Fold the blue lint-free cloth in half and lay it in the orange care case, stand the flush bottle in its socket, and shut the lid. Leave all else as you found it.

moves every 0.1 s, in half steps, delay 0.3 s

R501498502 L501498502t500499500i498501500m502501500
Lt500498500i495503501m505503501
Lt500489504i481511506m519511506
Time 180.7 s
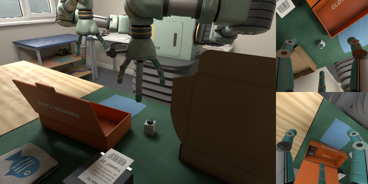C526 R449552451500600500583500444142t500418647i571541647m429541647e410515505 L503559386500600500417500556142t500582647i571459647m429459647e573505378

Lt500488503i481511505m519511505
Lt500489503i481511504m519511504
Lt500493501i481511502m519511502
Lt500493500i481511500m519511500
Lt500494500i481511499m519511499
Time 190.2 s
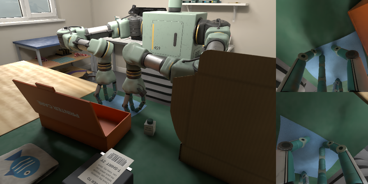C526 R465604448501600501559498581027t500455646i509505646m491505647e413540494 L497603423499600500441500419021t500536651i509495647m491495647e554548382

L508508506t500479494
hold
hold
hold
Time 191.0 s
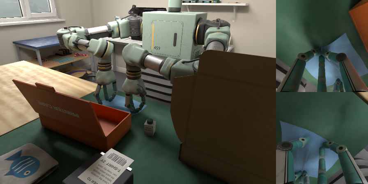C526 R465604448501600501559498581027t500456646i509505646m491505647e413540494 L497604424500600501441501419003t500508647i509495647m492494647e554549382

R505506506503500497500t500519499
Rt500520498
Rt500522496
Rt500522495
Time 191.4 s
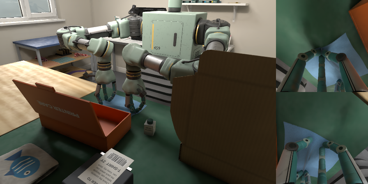C526 R464603447500600499559501581021t500464651i508505646m492505646e413540494 L497604424500600501441501419003t500508647i509494647m492494647e554549382

Rt500521494
R505506506t500517495
hold
hold
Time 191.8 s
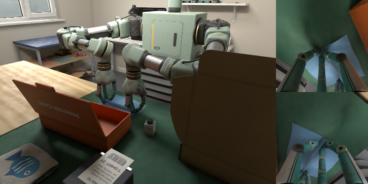C526 R464604447501600500559499581006t500487647i508505646m492505647e413540494 L497604424500600501441501419003t500508647i509494647m492494647e554549382

hold
R505484506 L505484503
R505466506 L505464503
R503442503 L503440503
R501428502 L501428502
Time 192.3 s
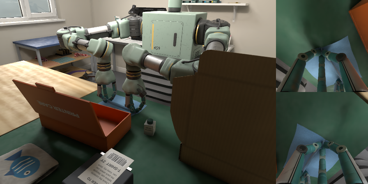C526 R464604447501600501559499581004t500491647i508506646m491507647e413540494 L497604424501600501441501419003t500508647i508494647m492494647e554549382

R502420499 L501422502e490454498
R499420496 L502422499500498500500e493456498
R492426484498498501500 L497428490498492501500
R482436468497496503500 L491436479497484503500
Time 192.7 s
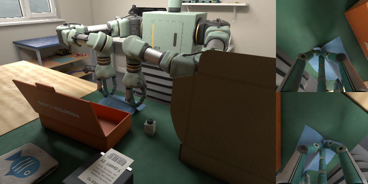C526 R465594448501600501559498581004t500492646i508507647m491507647e412533494 L498594424501600501441502419003t500507646i509493647m491494647e552541382

R472454450495494504500 L482452465495478504500
R466470440495492504500 L478468461494472502500
R468482441495492504500 L478482461494474502500
R474488452495492504500 L483490470494478502500
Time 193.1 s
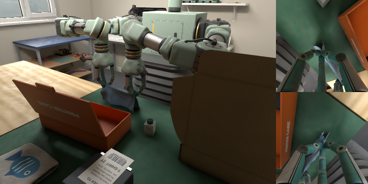C526 R463582445501600500558499582004t500492646i508507647m491507647e412526494 L497582423500600500444500417003t500507646i509493647m491494647e552535381

R486492473 L492494481495486504500
R494496489497498503500
hold
hold
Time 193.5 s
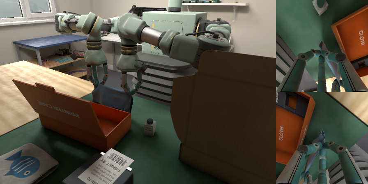C526 R456578434499600497553503584004t500492646i508507647m491507647e414522490 L492578415499600497459496409003t500507646i509493647m491493647e552531381

hold
hold
hold
hold
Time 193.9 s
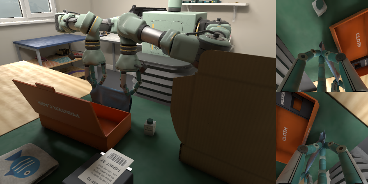C526 R456578433498600496553504585004t500492646i508507647m490507647e414522490 L492578415498600496461495408003t500507646i509493647m491493647e552531381

hold
hold
hold
hold
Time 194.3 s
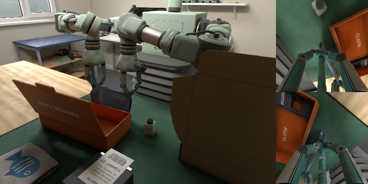C526 R456578433498600496553504585004t500492646i508507647m490507647e414522490 L492578414498600496461495408003t500507646i509493647m491493647e552531381

R493500482496506501500 L492500481497494503500
R481502461491514502500 L481502461494486505500
R471510439488522504500 L471508439491478508500
R466514430488524504500 L466514430489476509500
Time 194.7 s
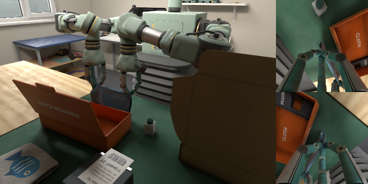C526 R455578433498600496554505584004t500492646i508507647m490507647e414522490 L492578414497600495462495408003t500507646i509493647m491493647e552531381

R467522431487524503500 L467522431489476509500
R469526440487522503500 L471528439489478509500
R473532447487522503500 L474532446491480508500
R475536451488520504500 L475536451491482508500
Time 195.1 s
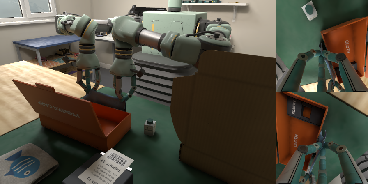C526 R449581420495599490565511575004t500493646i508507647m490507647e416525486 L485581402494599489475488404003t500507646i509493647m491493647e553532381

R479540455490516503500 L479540455494484508500e497522503
R480540457491512502500 L480540457495488507500
R480540462 L483540460
R482540465 L484540464498496501500
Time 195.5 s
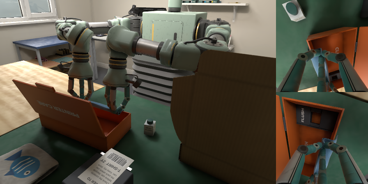C526 R444588411492598483573517566004t500493646i508507647m490508647e417530483 L480588392491598483488482402003t500507646i509493647m491493647e552536381

R483536467 L485536469
R485530469 L485530469
R486522470 L486524470498500501500
R490518475 L489518473
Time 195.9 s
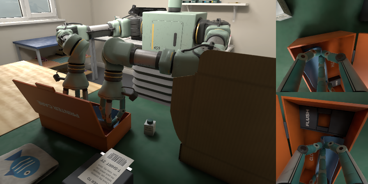C526 R441596404491598482575519563005t500493646i508507647m490508648e419536480 L476596385491598482491481402004t500507646i509493647m491493647e551540382

R493510485 L493510482
hold
R500498500
hold
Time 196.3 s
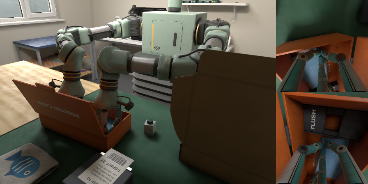C526 R438600399491598482575519563005t500493646i508507647m490508648e421538477 L474600380490598482491481402004t500507646i509493647m491493647e550542383

hold
R501496502t500493501i504499500m498499499 L503496500t500507500i503500499m498501499
R501494502t500483501i513504500m489503499 Lt500517500i511496499m489496499
Rt500471500i522510499m480509498 L501494502t500526500i519491499m481491499
R503490500t500473499i523513499m477513499 L503490503t500517500i514493500m486492500
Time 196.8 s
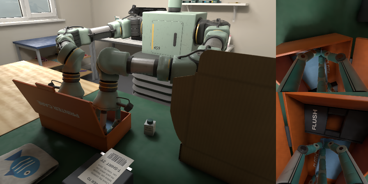C526 R438600399491598482575519563005t500493646i508507647m490508648e421538476 L474600380490598481491480402004t500507646i509493647m491493647e550542383

R504474505t500484499i515509500m484510500 L503474507t500506500i507496500m493496500
R508454509i509505500 L506454511
R510432515t500499501i504503501 L509430514
R514416517i501501500 L514416517t500499500
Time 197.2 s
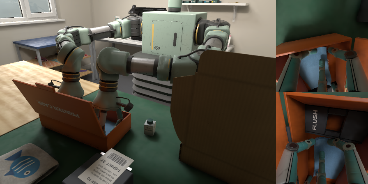C526 R438599399491598481575519563053t500463646i528516646m471516646e421537477 L474599380490598481491481402041t500530646i524486646m476486646e550541383

R526418513503496500500 L529414526502500499500
R545430505504492499500t500501500 L551426534503500497500
R572456493507486499500 L577446543507500497500
R591474482507480499500 L600464550509500495500
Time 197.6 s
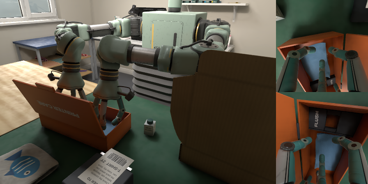C526 R439587401491598481575519563063t500460647i534520646m466520646e420529478 L475587382490598481491480402041t500529646i525486646m475486646e551532381

R603488478509478498500 L612476556512500496500
R605492477509478498500 L618480556511500494500
R605494477509478498500 L616480557512500493500
R605494477509476498500 L615478559512500493500e571508486
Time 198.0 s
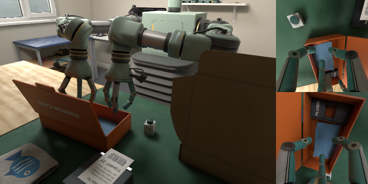C526 R452580399493599484569516571062t500461647i534520646m466520646e426524470 L489578390492599485491484402041t500528646i525486646m475486646e562528377

R603492478509476498500 L615480559512500493500
R603494478509478498500 L615480559512500493500
R605494477509478498500 L615480556511500494500
R606498478509478498500 L611478554511500494500
